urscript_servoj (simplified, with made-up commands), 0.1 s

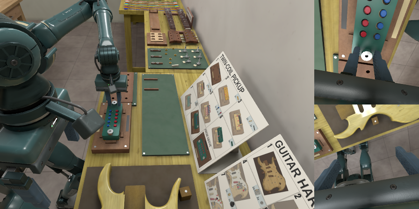R joints 146 48 -112 105 -50 102 -126, 364 -220 1163, 0 0 -100, 0 -100 0, 110. L joints 119 53 -121 131 -81 74 167, 338 199 920, 0 0 -100, -100 -8 0, 27. Torso joints 344. Base. Camera 525 -386 1471, -2 73 -68, 100 7 5
right: servoj([2.5399, 0.8373, -1.9495, 1.8342, -0.8764, 1.7760, -2.1962])
right: rq_move(0)
left: servoj([2.0831, 0.9281, -2.1078, 2.2891, -1.4202, 1.2943, 2.9116])
left: rq_move(191)
set_torso([0.344])
set_base([0.000, 0.000, 0.0000])

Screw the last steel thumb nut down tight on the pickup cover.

left: servoj([2.0769, 0.9315, -2.1004, 2.2897, -1.4224, 1.2987, 2.8105])
